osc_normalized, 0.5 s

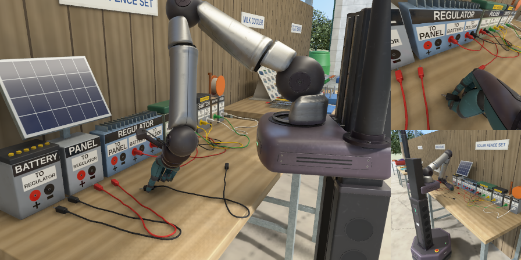R 464 10 15, 44 8 -90, 17 -99 0, 1, tips 16 34 124, 16 58 125, 7 44 72, -10 40 63, -21 39 57. Base. Camera 174 799 425, 18 -94 -27, -98 -19 0

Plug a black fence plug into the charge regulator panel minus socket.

[0.078, -0.128, 0.336, -0.009, -0.060, -0.261, 0.99, -0.008, -0.061, 0.024, -0.012, 0.054, 0.022, 0.001, 0.002, -0.034, 0.001, 0.002, -0.029, 0.000, 0.005, -0.026, 0.000, 0.000, 0.000]
